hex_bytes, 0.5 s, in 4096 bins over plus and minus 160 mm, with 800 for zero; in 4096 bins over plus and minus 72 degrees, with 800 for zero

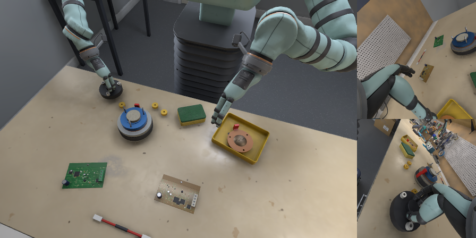R -258 550 536, 0 100 0, 60 0 -80, 25, tips 12 21 104, 19 59 105, 3 58 105. L 133 400 310, 0 100 -1, 63 1 77, 81, tips 13 16 100, 18 -95 101, 3 -95 102. Base. Camera 1353, 1 82 57, 100 -2 0

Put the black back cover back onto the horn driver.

8048F03BE8017FD825E15800800800800800800800800800800800800800800800008800800800800800800800800800800800800
